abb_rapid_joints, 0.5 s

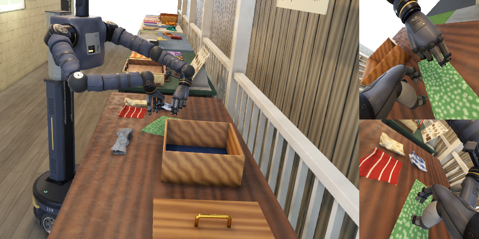R joints 56 31 -62 85 86 -68 -48, 538 -71 81, 2 0 -100, 2 100 0, 39, tips 15 19 124, 24 74 126, 6 74 125, -10 40 66, -21 39 59. L joints 71 11 -76 47 101 -63 -57, 637 2 83, -2 0 -100, -11 99 0, 39, tips 15 -20 124, 24 -74 125, 6 -74 125, -10 -40 66, -22 -39 60. Torso joints 694. Base. Camera 1338 -1705 686, -35 88 -33, 92 39 8
T_ROB_R: MoveAbsJ [55.7,31.3,-61.8,85.1,86.2,-68.3,-47.9], vmax, fine, tool0;
T_ROB_R: g_MoveTo 39.5;
T_ROB_R: Set_thumb [14.8,19.5,124.1];
T_ROB_R: Set_index [24.0,74.2,125.6];
T_ROB_R: Set_middle [6.1,73.7,125.0];
T_ROB_R: Set_ring [-9.6,40.1,65.7];
T_ROB_R: Set_little [-20.9,39.3,59.3];
T_ROB_L: MoveAbsJ [71.0,11.1,-75.8,47.5,100.7,-63.0,-57.1], vmax, fine, tool0;
T_ROB_L: g_MoveTo 39.3;
T_ROB_L: Set_thumb [15.0,-19.9,124.3];
T_ROB_L: Set_index [23.6,-74.1,125.3];
T_ROB_L: Set_middle [6.3,-74.2,125.2];
T_ROB_L: Set_ring [-10.1,-39.9,66.1];
T_ROB_L: Set_little [-21.7,-38.9,59.6];
Set_torso [694.3];
Set_base [0.0,0.0,0.0];

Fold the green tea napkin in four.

T_ROB_R: MoveAbsJ [54.7,24.7,-65.4,76.8,85.1,-65.2,-53.3], vmax, fine, tool0;
T_ROB_R: Set_thumb [15.0,19.6,124.1];
T_ROB_R: Set_index [23.9,73.9,125.6];
T_ROB_R: Set_middle [6.1,73.7,124.9];
T_ROB_R: Set_little [-21.5,39.4,58.9];
T_ROB_L: MoveAbsJ [68.4,0.7,-74.8,31.8,101.1,-63.6,-68.8], vmax, fine, tool0;
T_ROB_L: g_MoveTo 39.4;
T_ROB_L: Set_thumb [15.1,-19.8,124.3];
T_ROB_L: Set_index [23.6,-74.2,125.3];
T_ROB_L: Set_middle [6.3,-74.4,125.1];
T_ROB_L: Set_ring [-10.2,-39.9,66.3];
T_ROB_L: Set_little [-21.1,-39.0,59.0];
Set_base [-0.1,0.0,0.0];
